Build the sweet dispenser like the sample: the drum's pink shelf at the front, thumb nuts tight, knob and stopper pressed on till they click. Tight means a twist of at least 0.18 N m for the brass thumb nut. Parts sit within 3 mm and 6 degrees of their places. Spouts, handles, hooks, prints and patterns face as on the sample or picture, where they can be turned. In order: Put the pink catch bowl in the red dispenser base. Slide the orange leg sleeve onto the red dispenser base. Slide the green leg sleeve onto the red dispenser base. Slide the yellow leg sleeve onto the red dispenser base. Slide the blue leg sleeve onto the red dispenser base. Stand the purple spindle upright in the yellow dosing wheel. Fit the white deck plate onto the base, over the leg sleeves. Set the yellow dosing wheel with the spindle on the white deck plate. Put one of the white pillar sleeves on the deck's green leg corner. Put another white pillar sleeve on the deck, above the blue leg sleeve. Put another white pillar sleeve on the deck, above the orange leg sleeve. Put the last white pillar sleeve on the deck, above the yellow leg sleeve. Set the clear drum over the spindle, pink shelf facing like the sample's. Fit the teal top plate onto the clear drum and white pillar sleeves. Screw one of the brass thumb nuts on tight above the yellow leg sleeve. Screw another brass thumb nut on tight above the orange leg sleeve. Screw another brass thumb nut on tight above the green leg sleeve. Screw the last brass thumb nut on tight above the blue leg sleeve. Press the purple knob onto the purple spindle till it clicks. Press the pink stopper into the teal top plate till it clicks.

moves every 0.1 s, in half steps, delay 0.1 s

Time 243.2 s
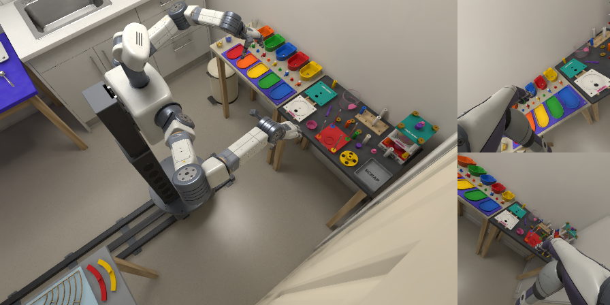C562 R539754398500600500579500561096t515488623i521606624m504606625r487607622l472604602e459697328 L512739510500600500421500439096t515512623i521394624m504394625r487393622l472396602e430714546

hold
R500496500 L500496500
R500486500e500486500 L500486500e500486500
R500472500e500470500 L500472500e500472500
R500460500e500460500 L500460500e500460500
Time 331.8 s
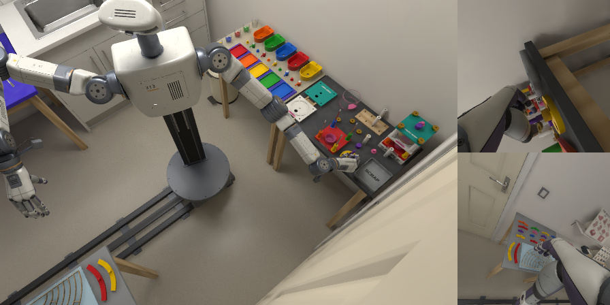C562 R330719328500600500530500405096t515488623i521606624m504606625r487607622l472604602e291662426 L627807402551538578417498555010t515471624i515436626m506457574r490459565l479461559e534756439

L500446502
L500444500
L500452500
L500462500
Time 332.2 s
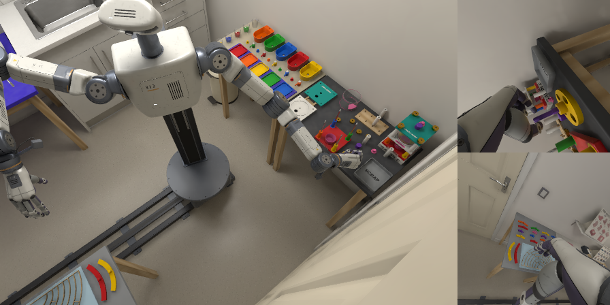C562 R330719328500600500530500405096t515488623i521606624m504606625r487607622l472604602e291662426 L627796403551538578417498555010t515471624i515436626m506457574r490459565l479461559e537755445

L500476500
L500488500
hold
hold
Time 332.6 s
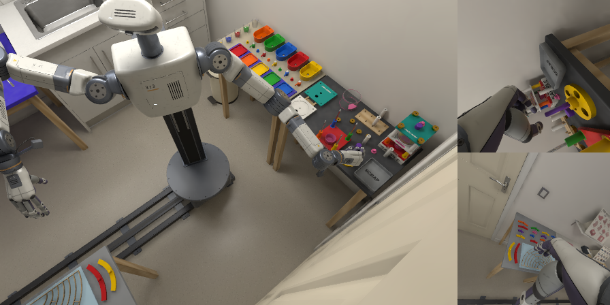C562 R330719328500600500530500405096t515488623i521606624m504606625r487607622l472604602e291662426 L626791403550537578417498555010t515471624i515436626m506457574r490459565l479461559e537755446

hold
Lt500501501i500498501m500500501
L500500500t499509502i500488502m499499511
Lt499524502i501475501m499491531
Lt500534499i504467498m498463546
Lt501531497i507472497m501441537
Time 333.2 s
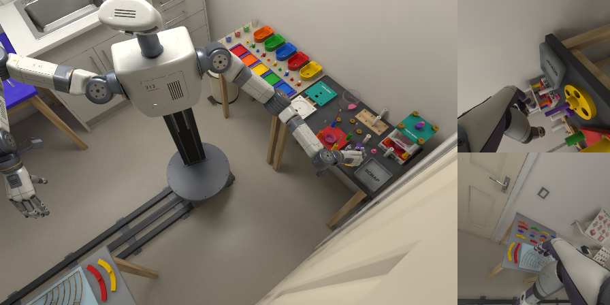C562 R330719328500600500530500405096t515488623i521606624m504606625r487607622l472604602e291662426 L626791403550537578417498555049t514493626i517411627m505446608r490459565l479461559e537755446

Lm501454518
Li504494499m502471502
Lm501489499
hold
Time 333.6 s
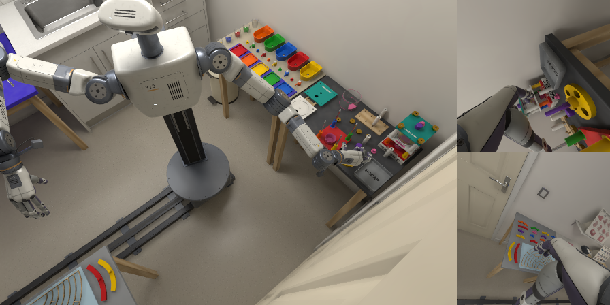C562 R330719328500600500530500405096t515488623i521606624m504606625r487607622l472604602e291662426 L626791403550537578417498555096t515512623i523395625m506395625r490459565l479461559e537755446

hold
L502480500499498502500t500496501i501505501m500505500
L502458500497496503500i501505501
L500432502495492503500t500495501i500503500m500505500
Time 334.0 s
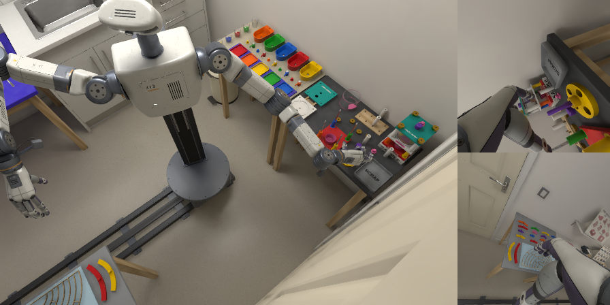C562 R330719328500600500530500405096t515488623i521606624m504606625r487607622l472604602e291662426 L627785403548540578415498553092t515508624i524404627m506398625r490459565l479461559e538754447

L495420512491488504500t500495501i500496499m500501500
L485422533484482504500t500491502i500497499m500503501r500500498l500500498
L473442556481476505500t499499500i500495498m500501500r500500501l500500501e511492543
L465466573479472505500t500497500i500498499m500503500r500501500l501500500e503500555
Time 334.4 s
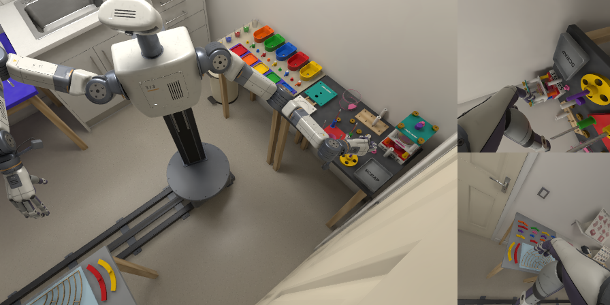C562 R330719328500600500530500405096t515488623i521606624m504606625r487607622l472604602e291662426 L623772409537549579410500543085t515501626i523401626m506401626r490459565l478461558e541751453

L460486580476470504500t500504499i500500499m500500499r500500501l501500501
L459496583476470504500m500499500
L457498585476470504500m500499500r500500501
L455500585477470506500
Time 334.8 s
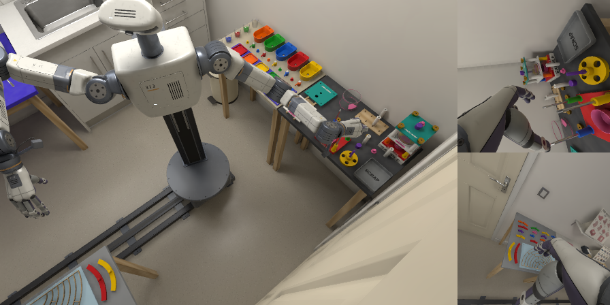C562 R330719328500600500530500405096t515488623i521606624m504606625r487607622l472604602e291662426 L614770427519564574403503523089t515505625i523401625m506401625r490460566l479461559e538754466

L456500587477470506500
L458500587476472504500
L458500587476472504500
L457506585478470503500
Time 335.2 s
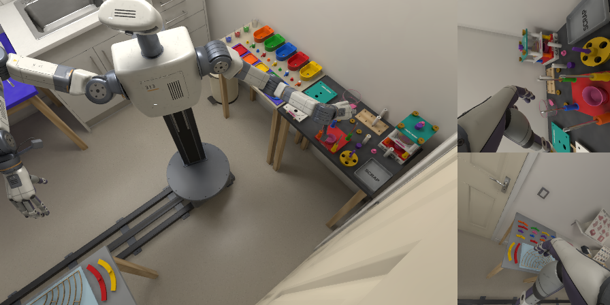C562 R330719328500600500530500405096t515488623i521606624m504606625r487607622l472604602e291662426 L604770445502577563400502502089t515505625i523401625m506401625r490460566l479461559e531760477

L460516580478470501500
L465532573477472500500
L465548567478472495500e438530526
L468560562480472493500
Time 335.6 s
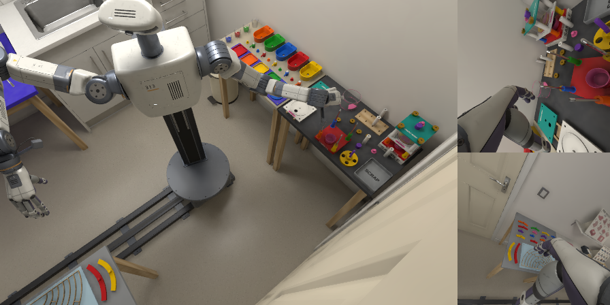C562 R330719328500600500530500405096t515488623i521606624m504606625r487607622l472604602e291662426 L595777461491587548402501480089t515505625i523401625m506401625r490460566l479461559e518766483

L470566559479472491500
L469570557477470491500
L471570557479472491500
L471570557479472491500
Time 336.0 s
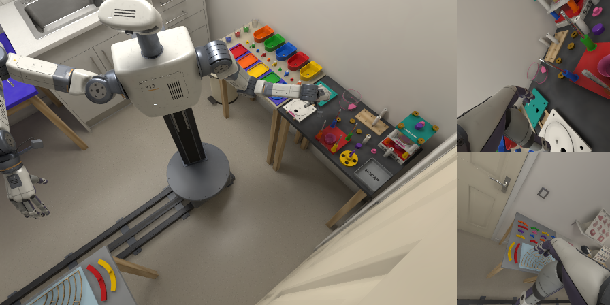C562 R330719328500600500530500405096t515488623i521606624m504606625r487607622l472604602e291662426 L589792473489595530409502459089t515505625i523401625m506401625r490460566l479461559e502773485

L469572557479472491500
L473564550482476492500e441514504
L477552541485480491500e454508505
L485536529490486494500
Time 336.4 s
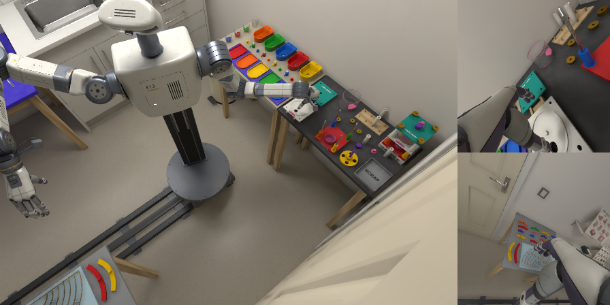C562 R330719328500600500530500405096t515488623i521606624m504606625r487607622l472604602e291662426 L583806483491598515418501443089t515505625i523401625m506401625r490460566l479461559e489777486

L490524517493492498500
L496512507496496499500
L499502502
hold
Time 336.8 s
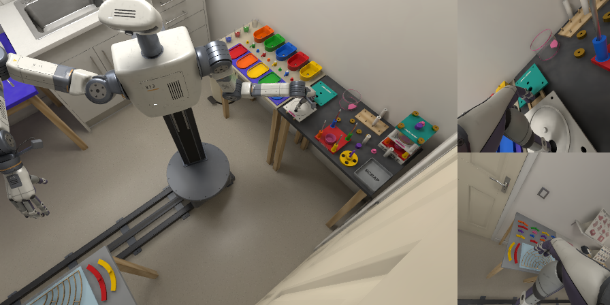C562 R330719328500600500530500405096t515488623i521606624m504606625r487607622l472604602e291662426 L582809486491599511420499439089t515505625i523401625m506401625r490460566l479461559e487777486

hold
L500500500
L500504500
L500510500502500500500
L500512498
L498512499
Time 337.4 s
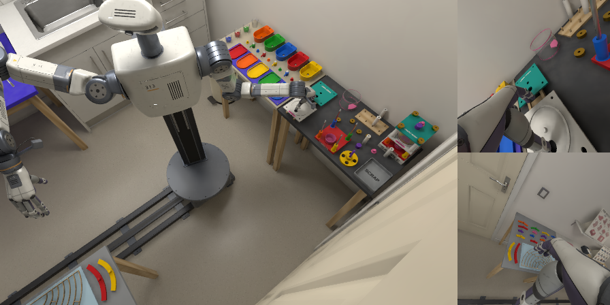C562 R330719328500600500530500405096t515488623i521606624m504606625r487607622l472604602e291662426 L582811486491599512420500440089t515505625i523401625m506401625r490460566l479461559e486777486

L498510500
L500510500
L500512500
L500512500
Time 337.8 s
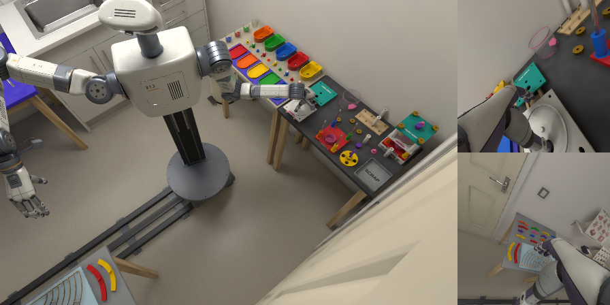C562 R330719328500600500530500405096t515488623i521606624m504606625r487607622l472604602e291662426 L581813486491599511420500440089t515505625i523401625m506401625r490460566l479461559e486777485

L500510500
L500510500
hold
hold
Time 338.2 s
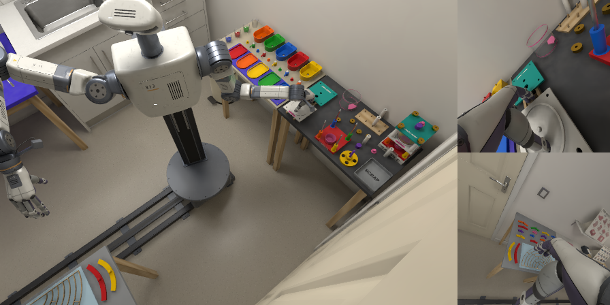C562 R330719328500600500530500405096t515488623i521606624m504606625r487607622l472604602e291662426 L581815486491599511420500439089t515505625i523401625m506401625r490460566l479461559e485777485

hold
Lt500496500i500506500m500505500
hold
Lt500496500i500506500m500505500
Lt500496500i500506500m500505500
